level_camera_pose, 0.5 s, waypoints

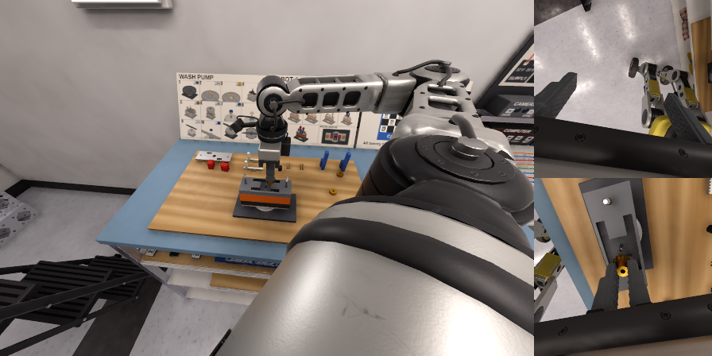R 10 338 356, 0 100 0, 11 0 99, 13. L -423 112 -207, 0 100 0, 63 0 77, 110. Base. Head -51 45. Camera 500, 0 70 71, 100 0 0
R503585339500600500511500599013 L394528198500600500563500577110 B500500500 E500500

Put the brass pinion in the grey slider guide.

R499587339500600500511500599000
